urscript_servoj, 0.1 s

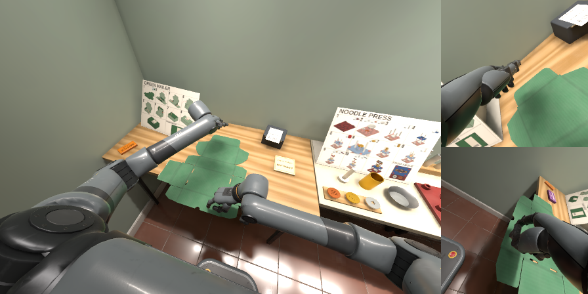R joints 40 37 -76 120 47 -56 6, 343 82 841, -8 -6 -100, 11 99 -7, 0, tips 36 77 94, 29 110 121, 6 40 65, -13 38 60. L joints 33 42 -33 92 32 -66 35, 678 236 930, 1 1 -100, -100 6 -1, 0, tips 67 -95 80, 27 -81 105, 6 -85 111, -16 -79 105. Torso joints 699. Head 18 47. Camera 126 24 1454, 65 21 -73, 31 -95 0
servoj([0.7014, 0.6391, -1.3301, 2.1014, 0.8277, -0.9775, 0.0976]) # right
rq_move(255) # right
set_thumb([0.036, 0.077, 0.094]) # right
set_index([0.029, 0.110, 0.121]) # right
set_middle([0.006, 0.040, 0.065]) # right
set_ring([-0.013, 0.038, 0.060]) # right
servoj([0.5837, 0.7303, -0.5791, 1.6014, 0.5547, -1.1564, 0.6116]) # left
rq_move(255) # left
set_thumb([0.067, -0.095, 0.080]) # left
set_index([0.027, -0.081, 0.105]) # left
set_middle([0.006, -0.085, 0.111]) # left
set_ring([-0.016, -0.079, 0.105]) # left
set_torso([0.699])
set_head([0.3122, 0.8198])

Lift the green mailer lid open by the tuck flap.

servoj([0.6921, 0.5622, -1.3703, 2.0060, 0.7994, -0.9442, 0.0764]) # right
servoj([0.7010, 0.6367, -0.6232, 1.4659, 0.5084, -1.1471, 0.6405]) # left
set_thumb([0.067, -0.096, 0.079]) # left
set_index([0.027, -0.081, 0.104]) # left
